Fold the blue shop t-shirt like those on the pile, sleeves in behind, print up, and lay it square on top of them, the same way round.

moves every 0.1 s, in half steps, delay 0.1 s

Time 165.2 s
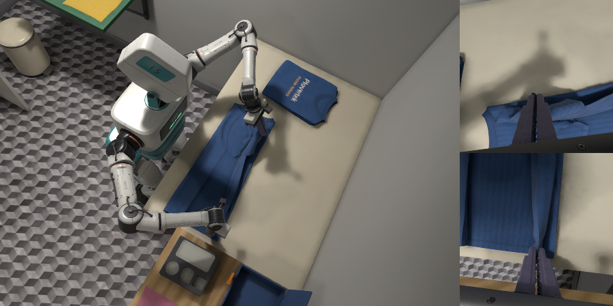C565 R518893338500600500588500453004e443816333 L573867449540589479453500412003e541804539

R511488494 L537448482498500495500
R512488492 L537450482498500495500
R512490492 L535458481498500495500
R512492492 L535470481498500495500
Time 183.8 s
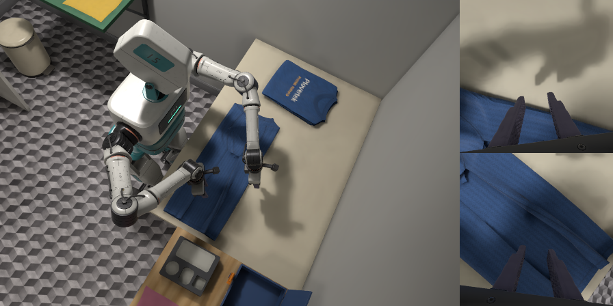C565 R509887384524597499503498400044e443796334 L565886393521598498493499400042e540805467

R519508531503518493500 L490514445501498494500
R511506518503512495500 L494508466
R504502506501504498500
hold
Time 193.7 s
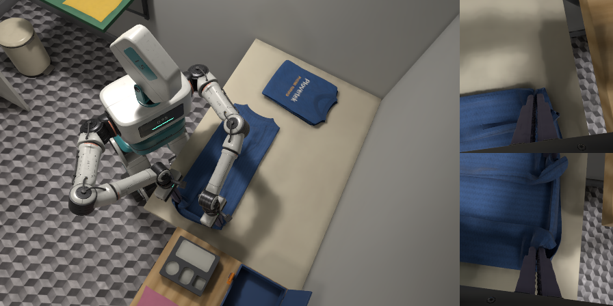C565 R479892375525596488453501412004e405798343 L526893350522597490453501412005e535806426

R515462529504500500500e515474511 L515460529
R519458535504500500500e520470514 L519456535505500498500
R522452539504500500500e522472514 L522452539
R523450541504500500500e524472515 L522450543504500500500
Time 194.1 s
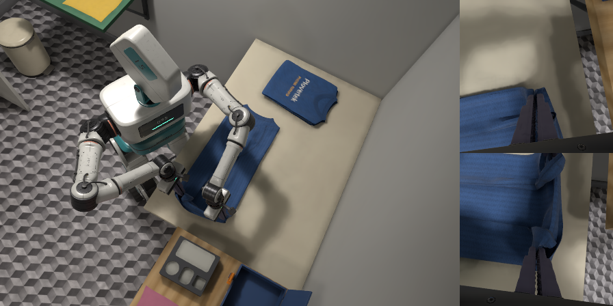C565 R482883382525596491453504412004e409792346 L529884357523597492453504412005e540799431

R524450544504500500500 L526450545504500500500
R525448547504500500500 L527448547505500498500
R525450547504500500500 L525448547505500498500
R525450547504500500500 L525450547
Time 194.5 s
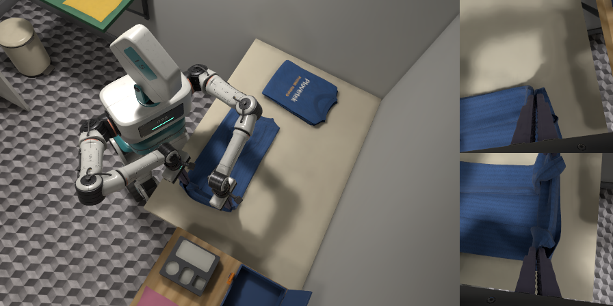C565 R487872392525597494453507412004e415786350 L534872367524597495453507412005e545792440

R526454545504500500500 L526454545504498500500
R526456545505498498500 L524456544507498499500
R523458541505498498500 L522458543507500499500
R523458541507500499500 L522458543505500498500
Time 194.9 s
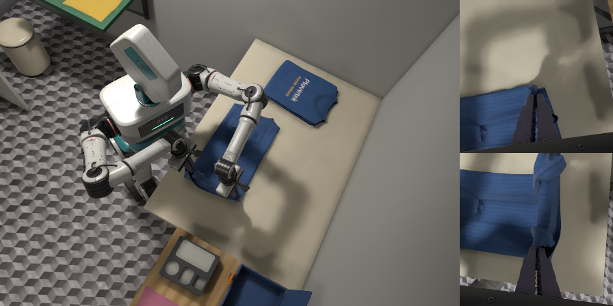C565 R493862401526597497453510412004e421782355 L539862376524597498453510412005e549787449

R524460544507500499500 L523458541505500498500
R524460544505500498500 L523460541506500496500
R523460541505500498500 L524462544508500497500
R523460541505500498500 L524462544
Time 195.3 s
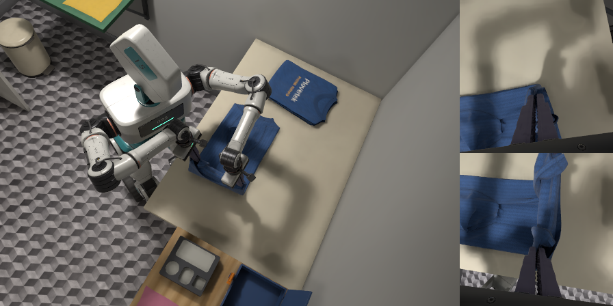C565 R498853411526597501453514413004e426779359 L544853386526597502453514413005e551783457

R524462544505500498500 L524462544505500498500
R524464544505500498500 L524462544506500496500
R524464544508500497500e521484527 L524464544508500497500e500484533
R524464544508500497500 L524464544
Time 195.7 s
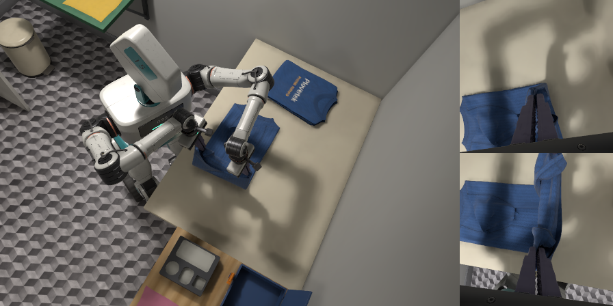C565 R503845420527596505453518413004e431776365 L549845395527596505453518413005e553780465

R520470538 L520468538505498498500
R512484521503500499500 L512482521
hold
R500500500
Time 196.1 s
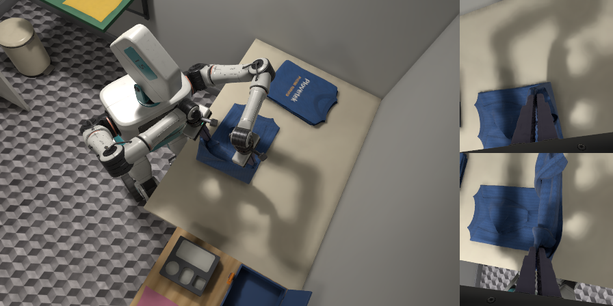C565 R506839427528596508454521414004e434774368 L553840402528596508454521414005e553778469

hold
hold
hold
hold
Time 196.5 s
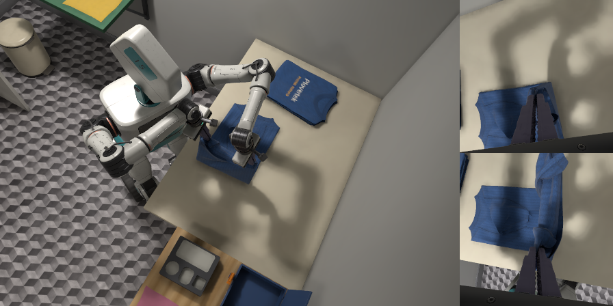C565 R506839427528596508454521414004e434774368 L553840402528596508454521414005e553778469

hold
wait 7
B500500501
R499500497 L499500497500502500500 B500500503
L497500497 B500500505
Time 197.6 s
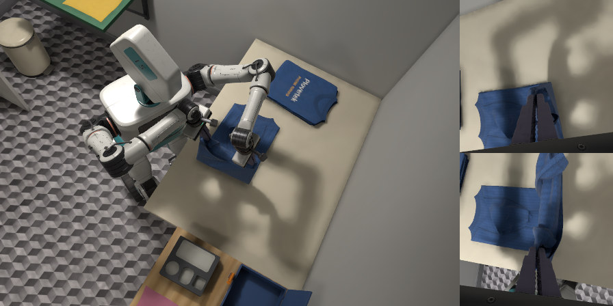C565 R506840427528596508454521414004e434774368 L553840402528596508454521414005e553778469

R499500497 L498500495 B500500506
R497500497500502500500 L496500494500502500500 B500500507
R496500494500504500500 L495500491 B500500509
R497498492 L494500489500502500500 B500500511
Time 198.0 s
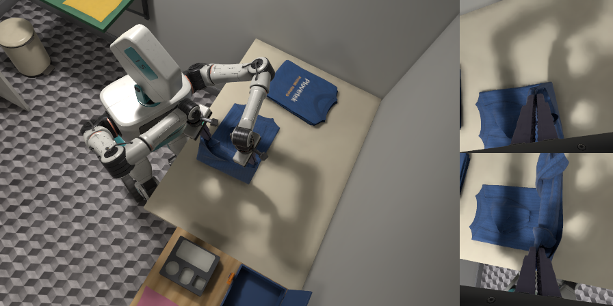C565 R506840427528596508455521413004e435774368 L553840403528596508454521413005e553778470

R497498492500504500500 L493500486500504500500 B500500512
R495500491 L492500483 B500500513
R493500490500504500500 L490500482501504498500 B500500515
R492500488500506500500 L488500479500506500500 B500500516
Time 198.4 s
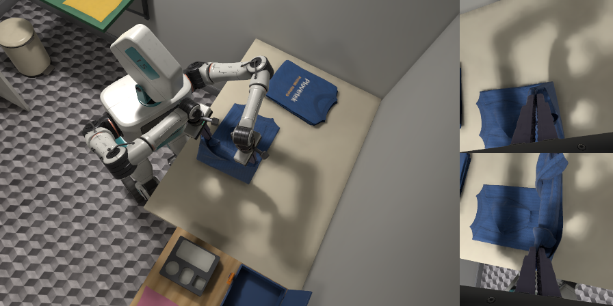C565 R507839428528596509456521413004e438774367 L554840404528596509456521413005e551778472

R493500486500506500500 L489500477500506500500 B500500517
R492500483500506500500 L487498476500506500500 B500500519
R492500483500506500500 L486500474500506500500 B500500520
R491500485500508500500 L485500471500508500500 B500500520
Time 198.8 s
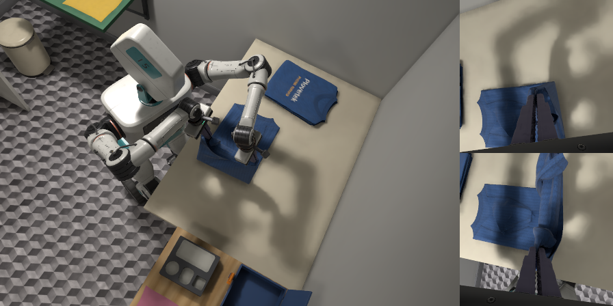C565 R507839429528596509457521412004e440774365 L554840405528596509457521412005e549778473

R490500482500508500500 L486500469500508500500 B500500521
R489500480500508500500 L484500468498508499500 B500500522
R489500480499508502500 L482500467498508499500 B500500523
R489500480499508502500 L483500466500508500500 B500500523
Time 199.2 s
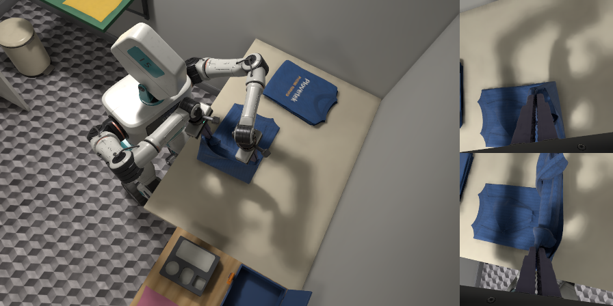C565 R507839429528596509457521412004e444773363 L555840406528596509457521412005e546778475

R489500480500508500500 L482500463500510500500 B500500523
R489500477500510500500 L480500462501510498500 B500500524
R489500477500510500500 L482498463501510498500 B500500525
R488500479500510500500 L482500463500508500500 B500500525
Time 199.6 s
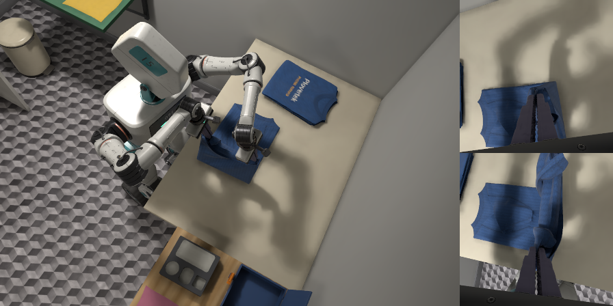C565 R507839430527596509457520412004e447773361 L555840406528596510457521412005e542779475

R489500477500510500500 L480500462498508499500 B500500524
R489500477500510500500 L478500461498510499500 B500500524
R487500476500508500500 L481500460500510500500 B500500524
R489500477500508500500 L483500461500510500500 B500500524
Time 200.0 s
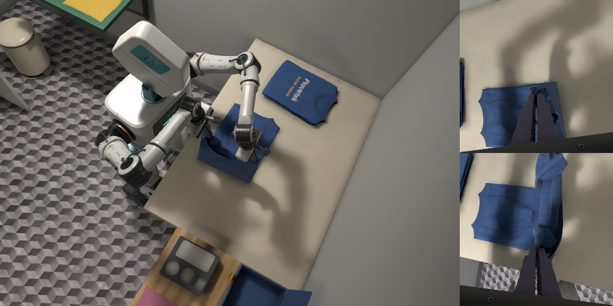C565 R507839430528596509458521412004e451773359 L555840407528596509458521412005e538780475

R489500477500510500500 L480500462500510500500 B500500524
R488500479500510500500 L480500462500510500500e479498468 B500500523
R489500480500510500500 L480500462500508500500 B500500522
R489500477500508500500 L482498463498508499500 B500500522
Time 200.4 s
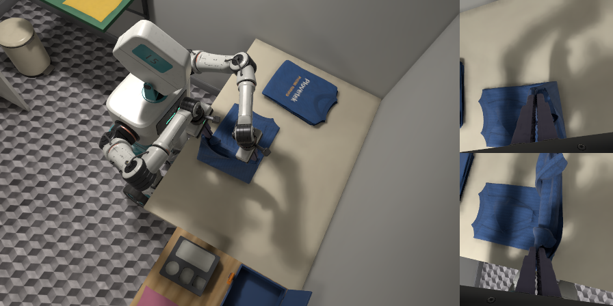C565 R507839430528596509458521412004e454773357 L555840407528596509458521412005e533780475

R490500478500508500500 L483500466500510500500 B500500521
R489500480500508500500 L483500466500510500500 B500500520
R489500480500508500500 L483500466500508500500 B500500519
R489500480500508500500 L484500468500508500500 B500500518
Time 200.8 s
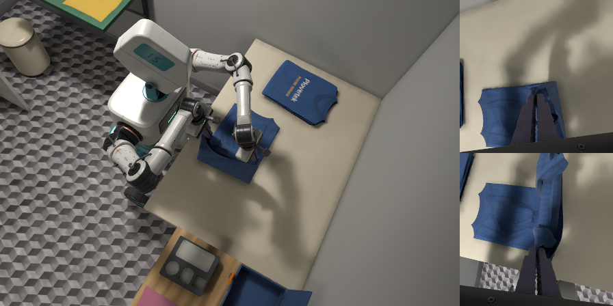C565 R507840429528596509458521412004e457773355 L555840406527596509457521412005e530781475

R490500482499508502500 L485500471501508498500 B500500517
R491500485499508502500 L485500471499506497500 B500500516
R491500485500508500500 L487500472498506499500 B500500515
R491500485501506498500 L488500474500506500500 B500500513
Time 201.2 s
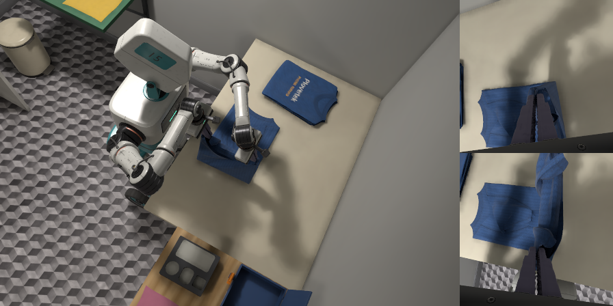C565 R507840429527596509457520412004e460773354 L555840406528596509457521412005e526782474

R493500486502506501500 L487500476500506500500 B500500512
R493500486502506501500 L488500479500506500500 B500500510
R494500489500504500500 L491500481500504500500 B500500509
R495500491500504500500 L492500483500504500500 B500500507
